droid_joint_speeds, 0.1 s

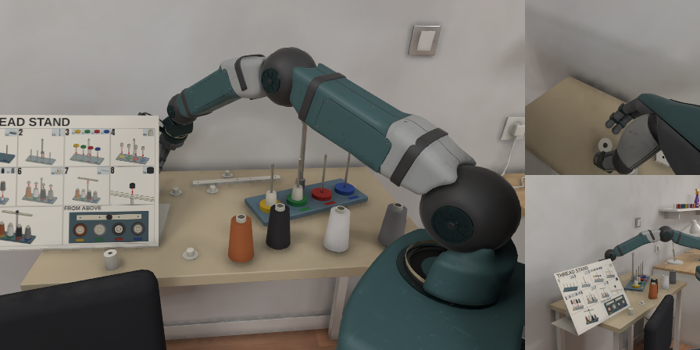R joints 8 64 54 30 47, 829 -66 848, 15 42 -89, 70 -68 -21, 40, tips 15 19 125, 24 75 126, 7 75 125. Torso joints 580. Base. Camera 22 497 1309, 54 -72 -44, -79 -61 3

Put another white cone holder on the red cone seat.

[0.00, 0.07, -0.02, -0.05, 0.00, 0.58, 0.000, 0.000, 0.000, 0.000, 0.000, 0.000, 0.000, 0.000, 0.000, -0.001, 0.000, 0.000, 0.00]
